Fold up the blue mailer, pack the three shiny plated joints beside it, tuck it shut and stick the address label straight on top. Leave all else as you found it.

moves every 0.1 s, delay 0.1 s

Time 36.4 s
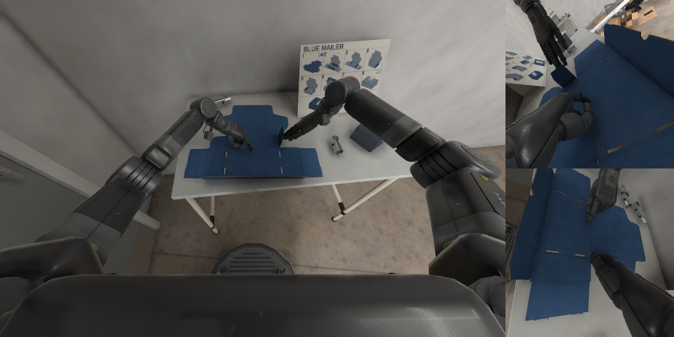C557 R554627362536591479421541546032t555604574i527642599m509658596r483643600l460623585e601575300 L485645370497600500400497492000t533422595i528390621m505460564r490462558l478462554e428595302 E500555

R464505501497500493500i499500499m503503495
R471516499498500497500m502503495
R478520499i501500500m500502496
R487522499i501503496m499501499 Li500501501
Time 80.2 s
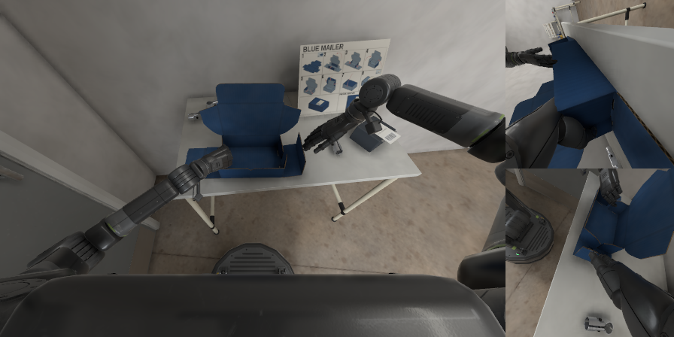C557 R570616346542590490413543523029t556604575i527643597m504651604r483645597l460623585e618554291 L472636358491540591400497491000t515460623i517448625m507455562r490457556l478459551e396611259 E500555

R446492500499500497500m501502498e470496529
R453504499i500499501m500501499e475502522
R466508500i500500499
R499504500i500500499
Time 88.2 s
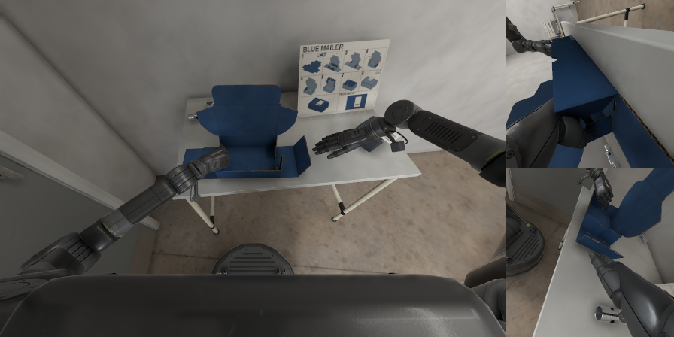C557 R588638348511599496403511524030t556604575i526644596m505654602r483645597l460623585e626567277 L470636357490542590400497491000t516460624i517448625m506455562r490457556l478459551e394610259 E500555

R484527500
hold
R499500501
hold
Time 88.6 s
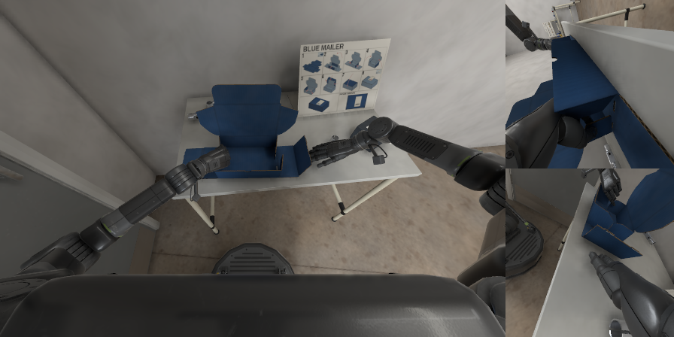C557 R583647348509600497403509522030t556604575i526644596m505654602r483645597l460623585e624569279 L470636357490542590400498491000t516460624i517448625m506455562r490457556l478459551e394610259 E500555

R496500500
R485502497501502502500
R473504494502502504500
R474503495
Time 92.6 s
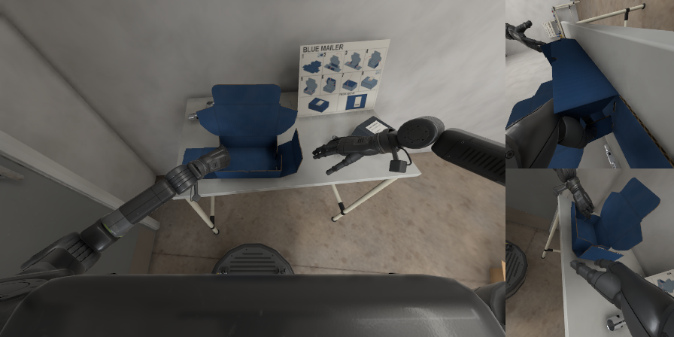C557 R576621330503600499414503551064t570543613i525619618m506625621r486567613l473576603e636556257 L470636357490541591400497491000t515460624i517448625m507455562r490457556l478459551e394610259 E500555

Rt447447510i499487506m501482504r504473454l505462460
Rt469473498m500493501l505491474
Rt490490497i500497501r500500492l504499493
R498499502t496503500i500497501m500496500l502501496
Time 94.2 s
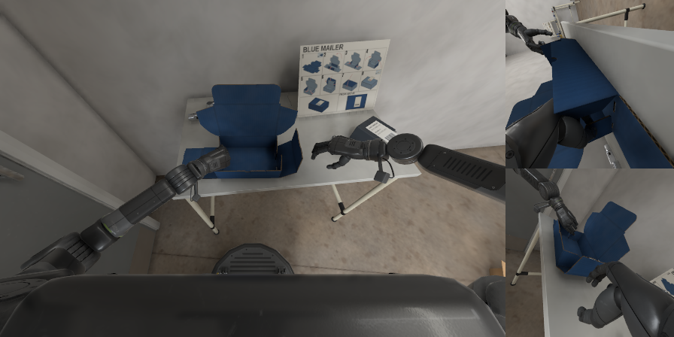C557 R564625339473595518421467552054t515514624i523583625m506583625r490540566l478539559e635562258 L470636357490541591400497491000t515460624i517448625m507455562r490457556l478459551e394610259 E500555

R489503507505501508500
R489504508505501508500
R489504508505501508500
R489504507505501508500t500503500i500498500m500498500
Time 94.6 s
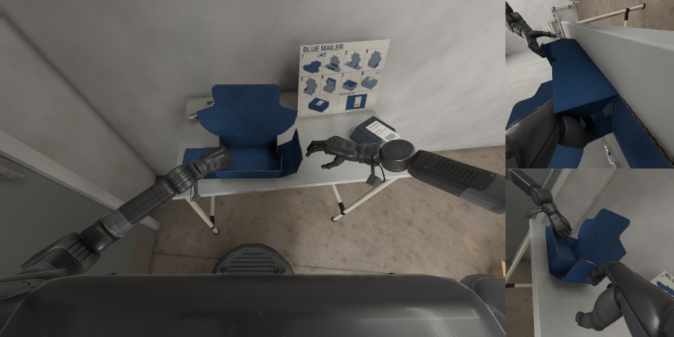C557 R559627342462589525426455550059t515510624i523584625m506584625r490540566l478539560e634568259 L470636357490541591400497491000t515460624i517448625m507455562r490457556l478459551e394610259 E500555

R485502505t500509500i500496500m500497500r500500499l501500499
R479499503t500503500i500498500m500498500r500501500l501500500
R472493503501498501500t500505500i500497500m500497500
R469489503502496502500t500499500r500500501
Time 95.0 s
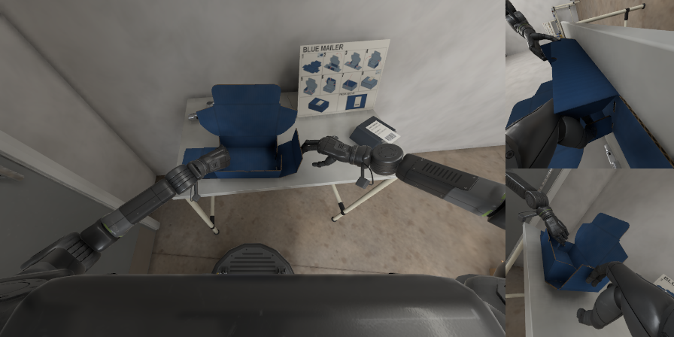C557 R552626343458587528428450548051t515515624i523580625m506581625r490541566l479539559e632571262 L470636357490541591400497491000t515460624i517448625m507455562r490457556l478459551e394610259 E500555

R467487503501494502500t500504500r500499500
R468488502501493502500t500498500
R472493502501492502500i501501500
R478499503502491503500
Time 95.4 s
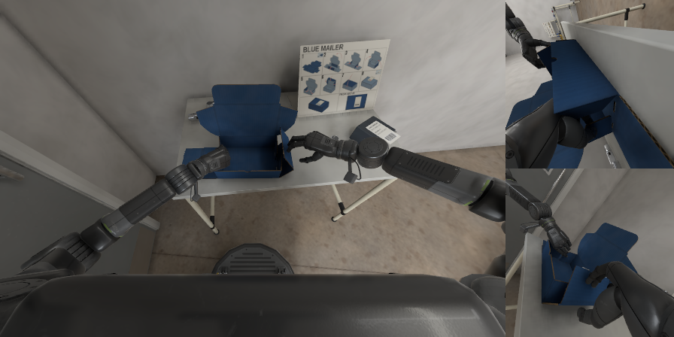C557 R539622344453585525425447540049t515515624i523578625m506580625r490540566l479539560e629574268 L470636357490541591400497491000t515460624i517448625m507455562r490457556l478459551e394610259 E500555

R481502504502491503500t500499500
R481503504501490504500i500501500
R479506505501487504500
R478509505501485504500t500502500i500499500m500498500
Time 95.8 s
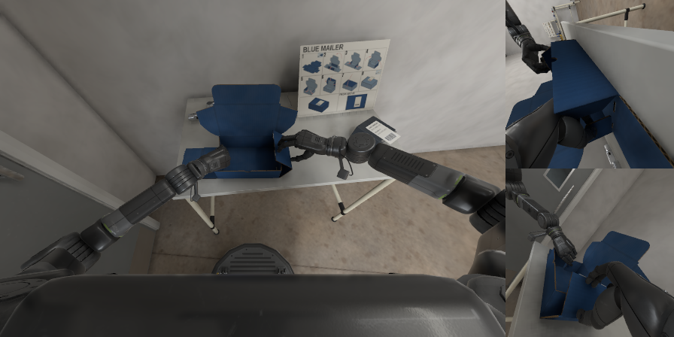C557 R531622345445581519423442527050t516515624i524579625m506580625r490540566l479539560e623581274 L469636357490541591400497491000t515460624i517448625m507455562r490457556l478459551e394610259 E500555

R481513504500488500500t500510499i500495499m500496499r500501499l500500499
R485515505499492497500t498515497i499489498m500490498r500500497l500500497
R489514505499494495500t498519495i499484498m500486497r500500497
R491510504499494495500t494483504i500502501m500501501r500500501l500500501
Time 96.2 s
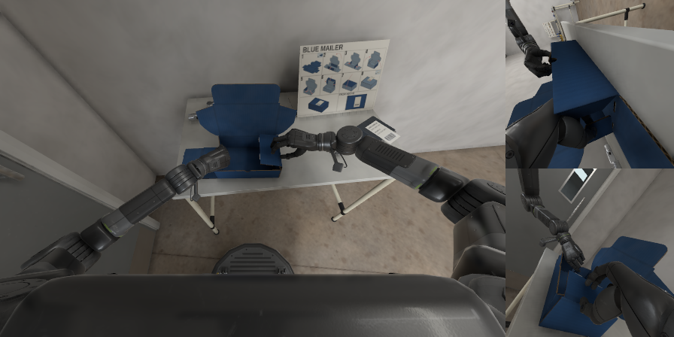C557 R526626347446584510418445516010t518542618i523566624m506567623r490540563l479539557e618583281 L469636358490541591400497491000t515460624i517448625m507455562r490457556l478459551e394610259 E500555

R494507502500496496500t495472506l500500502
Rt494466506 Lt506479491
Rt494466505l500500501
Rt494464504
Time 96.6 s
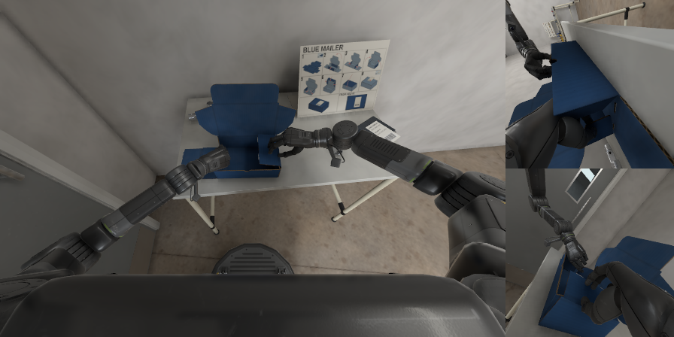C557 R525624347447584509417446513026t518534621i524575625m506575625r490540566l479539559e617582284 L470636358490541591400497491000t515460624i517448625m507455562r490457556l478459551e395611260 E500555

Rt493462503
R501514501499500498500t493461502i500499500m500499500
R501516501499498494500t493461501e497495507
R501518502499495490500t493461500i500498500m500498500
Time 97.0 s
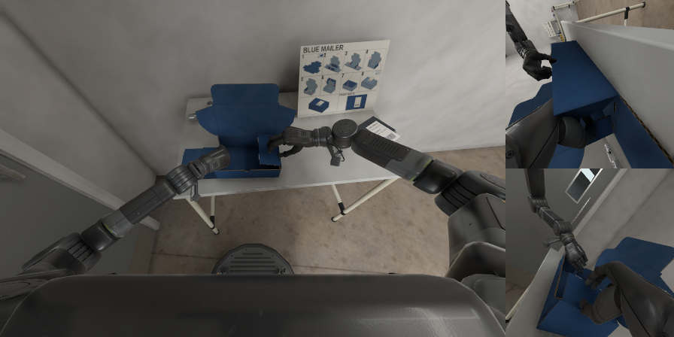C557 R524623347449586508415448513029t517531623i524574625m506574625r490540566l478539559e616580286 L470636358490541591401497490000t515460624i517448625m507455562r490457556l478459551e395611260 E500555

R500519503498494487500t492460499
R501520503498494486500t495474502i500498500m500498500
R502522502499495486500t497492502i500498499m500498499l500500499
R502522502500496486500t497495502r500500498l500500498
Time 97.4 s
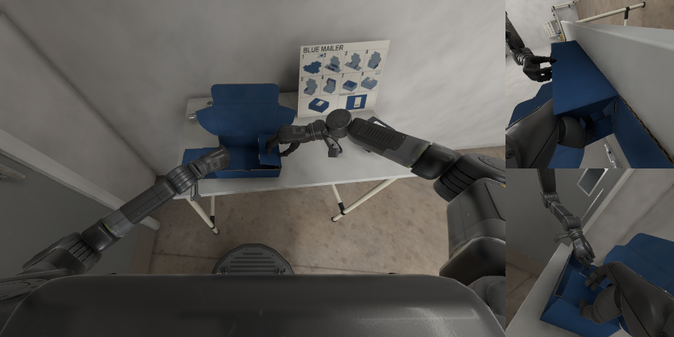C557 R524625348466594502406466506021t520536619i523571625m506572624r490540566l478539559e613574292 L470636358490541591401497490000t515460624i517448625m507455562r490457556l478459551e395611260 E500555

R500521502500496487500i500499500m500499500
R498520501500497487500r500501498
R498522501504498489500
R499525501508499491500l501501499
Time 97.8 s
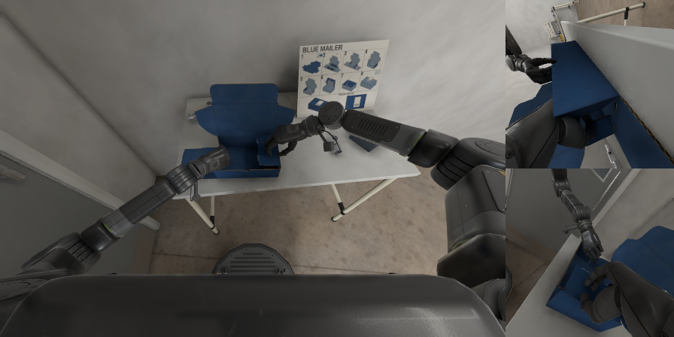C557 R524626349480598503402480502017t523539617i524572625m506571624r490541563l478539558e610569297 L469636358490540591400497491000t515460624i517448625m507455562r490457556l478459551e395611260 E500555

R500528502511500492500e501499500
R500531502512501492500r500500499e501499500
R499501503499500500500 L499501503
hold
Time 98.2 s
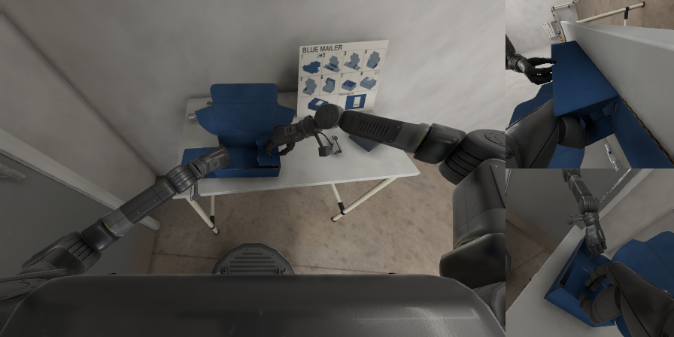C557 R524625349486598511401486501018t522538618i523572625m506571625r490541563l479540557e611566298 L469636359490541591400497491000t516460624i517448625m507455562r490457556l478459551e394610261 E500555

Rt493490505i500496500m500497500 L499502502500500500500
Rt496497502i500496500
Rt496498502i500496500m500496500l500500499
hold
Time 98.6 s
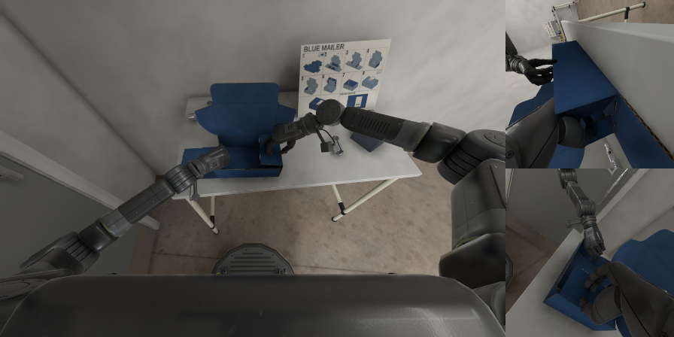C557 R524625349484598509401484501019t519534622i523568625m506568625r490541562l479540556e611566296 L469635358490541591400497491000t516460624i517448625m507455562r490457556l478459551e394610259 E500555

Rr500500499 L500502501499500500500
L498502501496499500500
L495501501492498500500
L493501502490498500500
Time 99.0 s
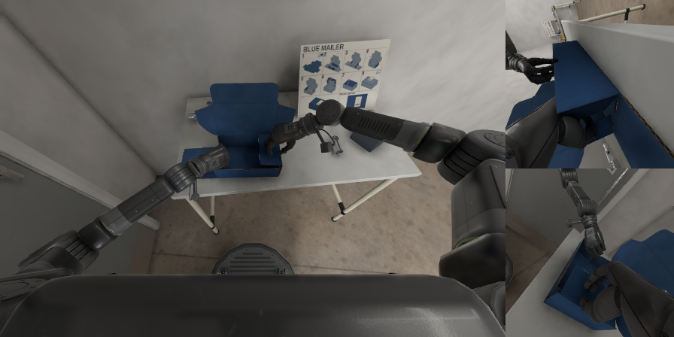C557 R524625349484598509401484501017t518535622i523566625m506567625r490541562l479540556e611566296 L468636358489545588401497490000t516460624i517448625m507455562r490457556l478459551e393608261 E500555

L493502502490498500500
L495505502492499500500
R505503500499502501500t497495502m500501500 L497508502494499500500
R516492496497507504500t497489502i500505500m500505500r500500501l500500501 L497509502
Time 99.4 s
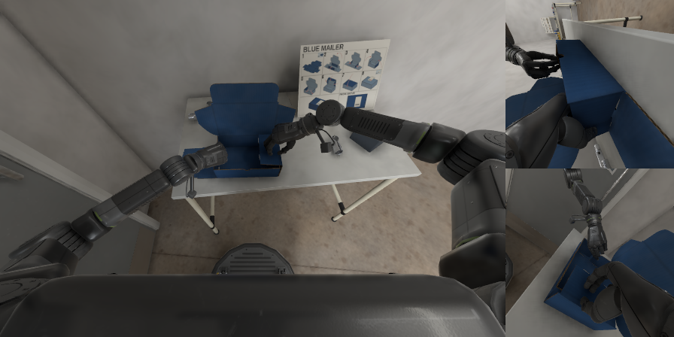C557 R525624348483598508401483503017t517535622i523567625m506567625r490541562l479540556e611566296 L467636358489555583401497488000t515460624i517448625m507455562r490457556l478459551e391605265 E500555

R526479492496512507500t498480503i500513501m500513501r500500502l500499502
R527472486496516508500t499478502i500516501m500516501r500499504l500499503 L498508501
R519474480497517506500i500512500
R508482475499518504500l500500502
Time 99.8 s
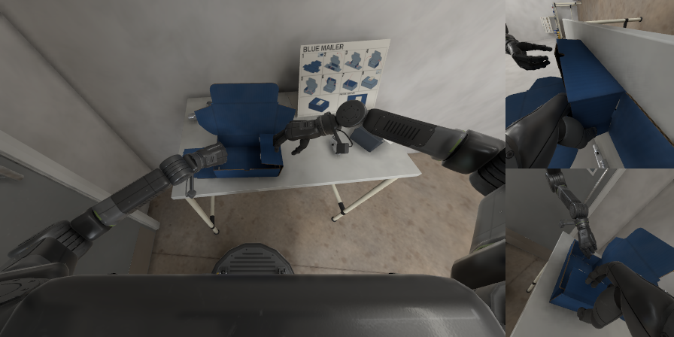C557 R533615343476597508406475522055t515512625i523582626m506583626r491540565l479539559e622562284 L467636358488555583401497488000t515460624i517448625m507455562r490457556l478459551e391605265 E500555

R497491472500517504500
R488499473501515504500e510489485
R484504476501512503500e505493493
R481506477501510503500e502507495
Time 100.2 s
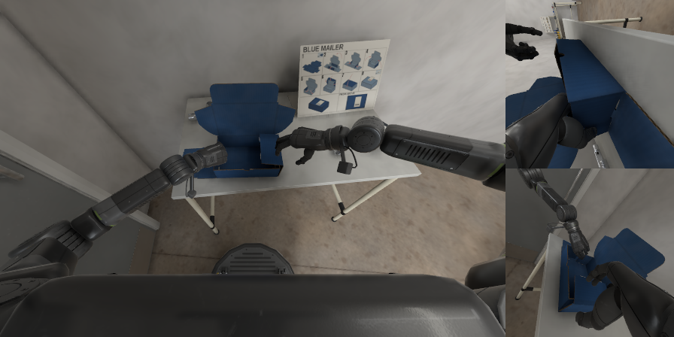C557 R530614332474595515414470541060t515510625i524584625m506584626r491540566l478539560e628558277 L467636358488555583401497488000t515460624i517448625m507455562r490457556l478459551e391605265 E500555

R479510477501510503500e499527494
R477514477501511503500e496539494
R474517477502511504500
R471523480503511504500
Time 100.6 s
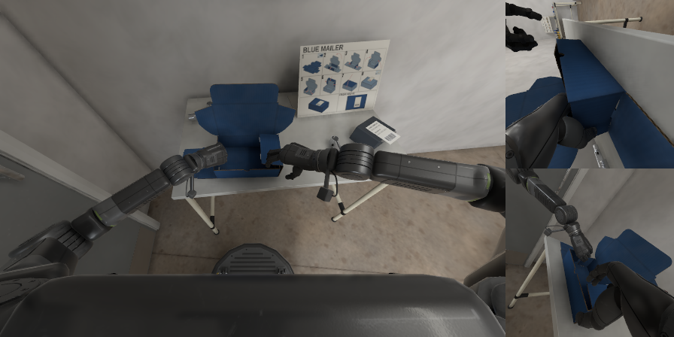C557 R521619322472594520422466553060t515510625i524584625m506584626r491540566l478539560e626572275 L467636358489555583401497488000t515460624i517448625m507455562r490457556l478459551e391605265 E500555

R469532482503512505500
R470539488503511505500
R474541494503509504500
R484527503503505502500
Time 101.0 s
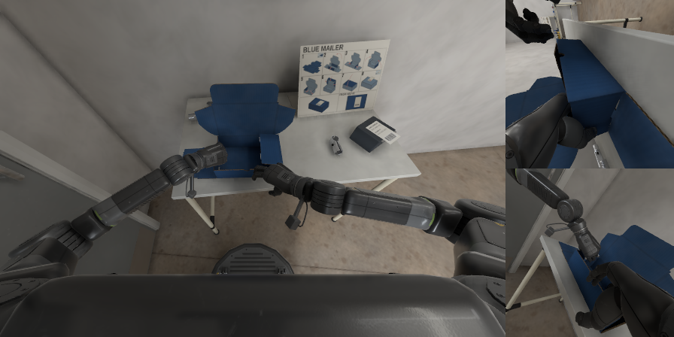C557 R508635317469591529434458562060t515510625i524584625m506584626r491540566l478539560e617595271 L467636358489555583401497488000t515460624i517448625m507455562r490457556l478459551e391605265 E500555

R494512510
R499501515
R500500515
R500500514
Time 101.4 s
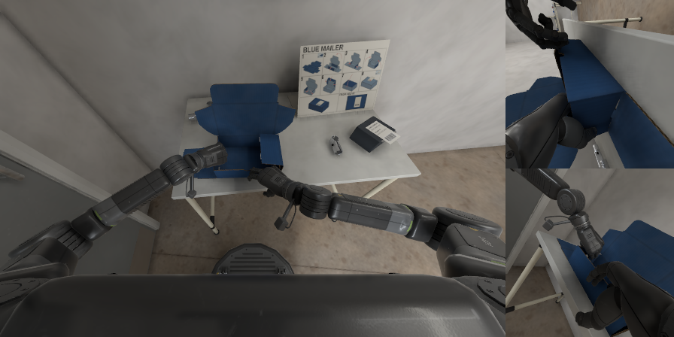C557 R507636321469590530434457562060t515510625i524584625m506584626r491540566l478539560e614598272 L467636358489555583401497488000t515460624i517448625m507455562r490457556l478459551e391605265 E500555

R500500513
R500500510
L498508502498500501500
hold
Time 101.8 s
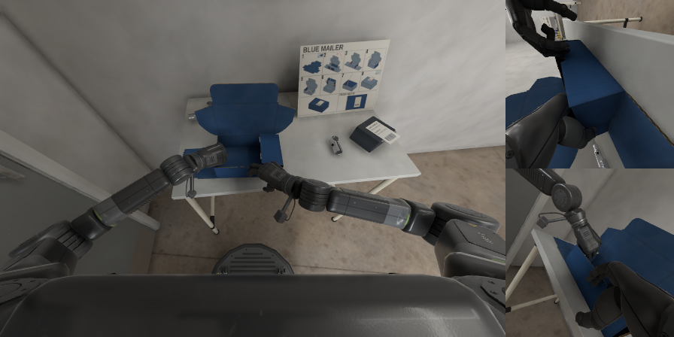C557 R507636325469590530434457562059t515510625i524584625m506583626r491540566l478539560e614597273 L467636358489555583401497489000t515460624i517448625m507455562r490457556l478459551e391605265 E500555

hold
Rm500502499
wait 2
R500501501
hold
Rm499502501
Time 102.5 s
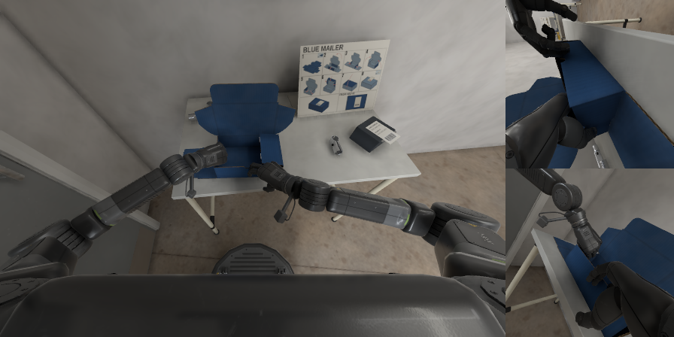C557 R507637324469590530434457562060t515510625i524584625m506585625r491540566l478539560e614597273 L467636358489555583401497489000t515460624i517448625m507455562r490457556l478459551e391604265 E500555

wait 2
L498509501500499501500
R501500501 L499510500507499501500
R501500499 L499512499512499501500
R501500498 L498512499509499501500
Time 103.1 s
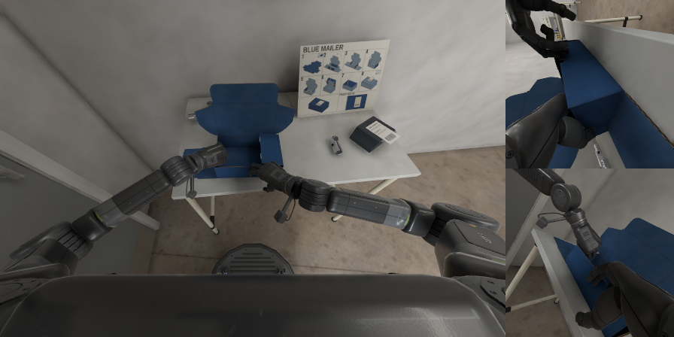C557 R508637324470590530434457562060t515510625i524584625m506585625r491540566l478539560e614597273 L467636358488549587401497488000t515460624i517448625m507455562r490457556l478459551e393608261 E500555

R503498496499499500500t500501500i500497500m500498500
R515487493500494501500t500504500i500496500m500495500e519477497 Lt503480491
R526476490501489501500e532457494
R531474499502484502500t500501500m500499500
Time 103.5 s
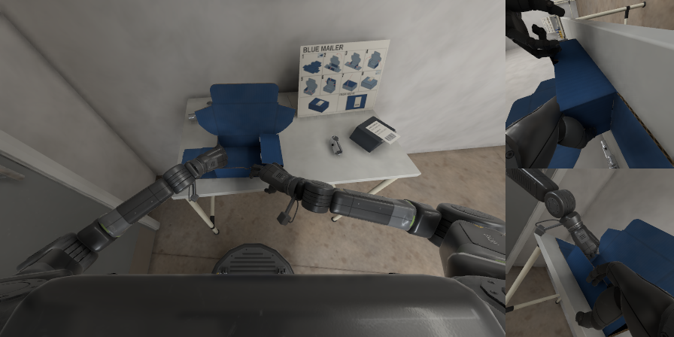C557 R512633321467590529431457558055t515512625i523581625m506582626r491540566l478539560e621589271 L467636358488543589401498488000t513460623i517448625m507455562r490457556l478459551e394610259 E500555

R528478511501482504500i500499500m501499500
R523484521501484505500t500504499i500498500m500497499
R516489524502488505500t501513498i500493499m500493498r500501498l501500498
R513494524502489504500t500501500i501500500m500499500r499500500l501500500
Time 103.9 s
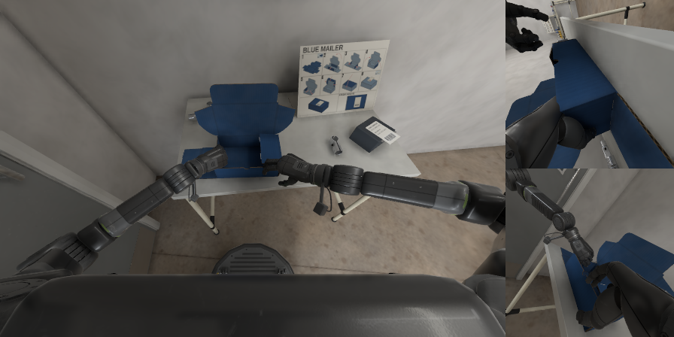C557 R521625325457587523423451541049t515515624i523579625m506579625r491540566l478539560e627567276 L467637358488544589401498488000t513460623i517448625m507455562r490457556l478459551e393610259 E500555

R514496528502487505500t500496500i500502500m500502501e488457530
R515499535502484506500r500500501l500500501
R513506540502483507500t500497500
R507512545502483507500t500501500m500499500
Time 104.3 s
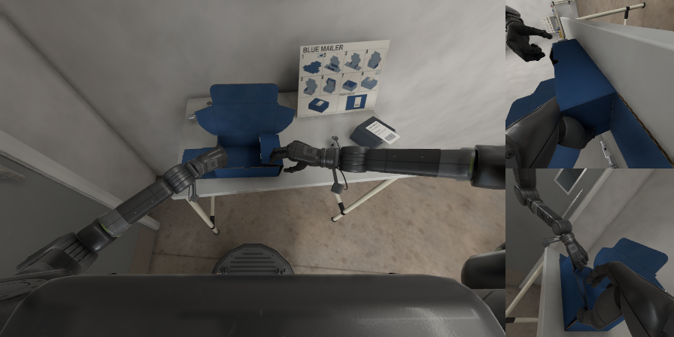C557 R527624337446583517421444523050t515514624i524579625m506579625r490540566l479539560e620554289 L467637358488544589401498487000t513460623i517448625m507455562r490457556l478459551e393610259 E500555

R500514534501487504500t500504500i500499500 Lt506480491
R494510518500493499500t500509499i500496500m500496499r500500498l500500498
R492506504499497495500t500501500i500499500m500499500r500500501l501500500e491500508 L498509500
R491504501499498494500t500507500i500496500m500496500r500500499l500500499e494497505
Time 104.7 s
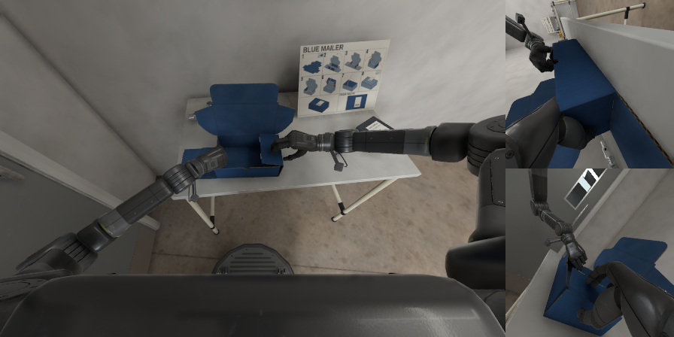C557 R527629348442581508420441510042t515520624i524577625m506577625r490540565l479539559e611556298 L467637357488544589401498488000t513460623i517448625m507455562r490457556l478459551e393610259 E500555

R493503501500499495500t500498500i500499500m500500501r500500501l500500501e495500505
Rt500498500
Rt500497500
hold
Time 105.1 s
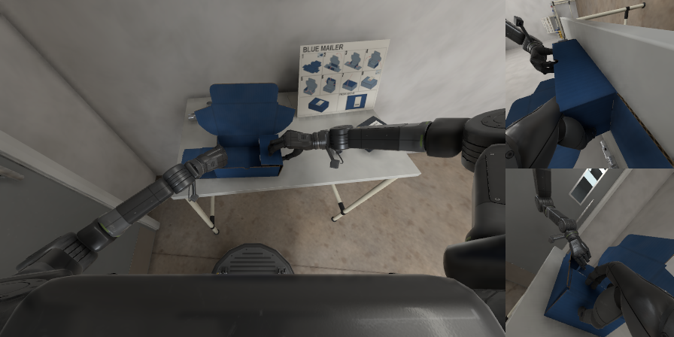C557 R525629348446584507417445509044t515518624i524576625m506576625r490540566l479539559e610555299 L467636358488544589401498488000t513460623i517448625m507455562r490457556l478459551e393609259 E500555

hold
R497501501499499497500t500505500i500498500m500497500
R495500502498497493500t500508499i500497499m500496499r500500498l500500498e493493506
R493500502498496490500e490489508
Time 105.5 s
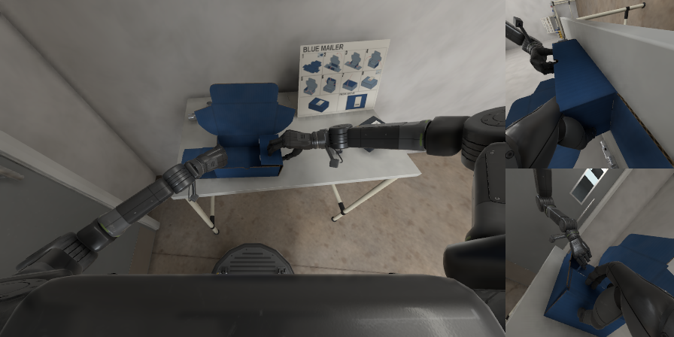C557 R525629348449586505414449508043t515517624i524574625m506575625r490540565l479539559e608554300 L467636358488544589401498488000t513460623i517448625m507455562r490457556l478459551e393609259 E500555

R492500502498496489500i500498500r500501498e489490509
R493501502499496489500e488488509
R494503502499497489500e488490509 L498509500500499501500
R495504502499497488500e488489508
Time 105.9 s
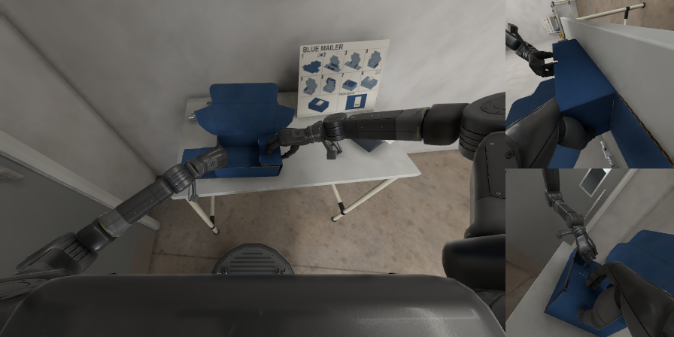C557 R523629349462592502408462504041t515517624i524572625m506573624r490541563l478539558e604550303 L467637358488543589401498488000t513460623i517448625m507455562r490457556l478459551e393610259 E500555

R496503501499497488500e488490508 L498509500
R496502501500498492500t500506500
R497502501500499496500
Rt499507500i500499500m500499501
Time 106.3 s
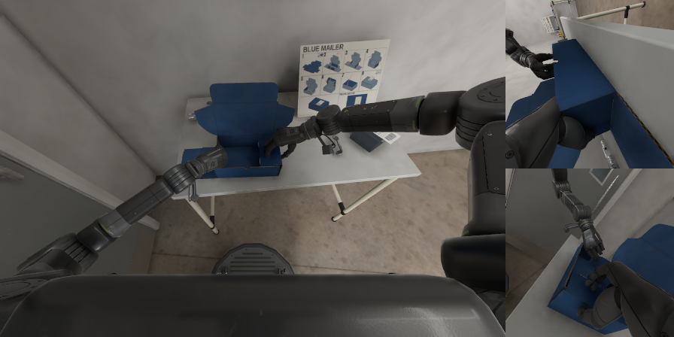C557 R523630349473596500404473502039t516518624i523572625m506572624r490541563l478539558e601546305 L467636358487543589401498487000t513460623i517448625m507455562r490457556l478459551e394610259 E500555

Rt499507499
hold
Lt507479492
Rm500498500l500501499
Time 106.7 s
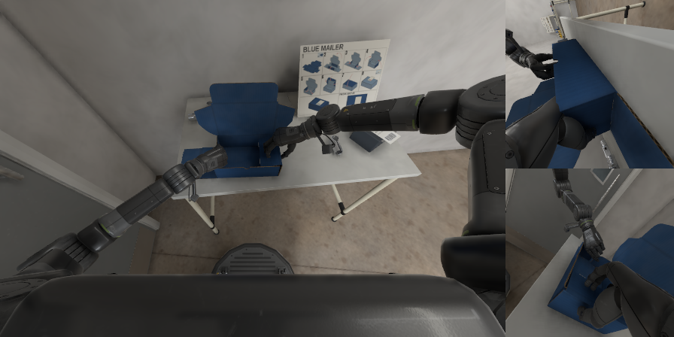C557 R523630349473596500404473502038t516519624i523571625m506572625r490541563l478539558e601546305 L467636358487543589401498487000t513460623i517448625m507455562r490457556l478459551e393610259 E500555

R498504501502500497500t498506499r500500499
R498508502506500493500
R498511502510500491500
R498512503511500490500t500506499m500499500
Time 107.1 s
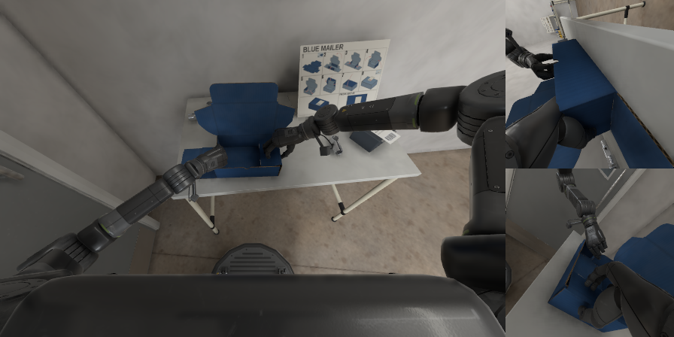C557 R523632350480598508402480500036t515520624i523571625m506572624r490541563l478540557e600543306 L467636358488543589401498487000t514460624i517448625m507455562r490457556l478459551e394610259 E500555

R499512503512500490500
R499510503513501492500t501504500
R500508502513501493500i500498500
R501508501513502493500t500503500
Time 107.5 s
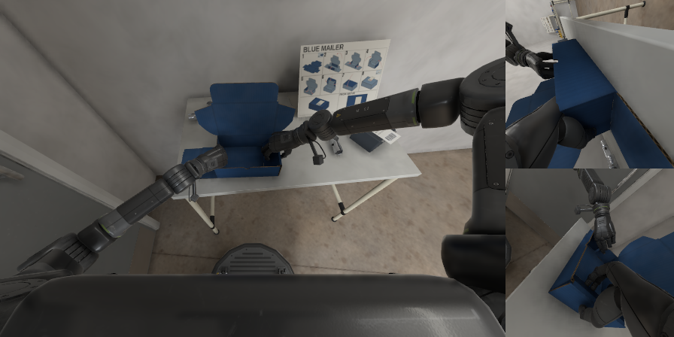C557 R524635351492597525400492498035t516522624i524573625m506572624r490541563l478540557e597539307 L467636358487543589401498487000t514460624i517448625m507455562r490457556l478459551e394610259 E500555

R501508502513502494500
R501506502512502494500
R501505501511503494500
R501505501510503494500t500504500i499496500m500498500
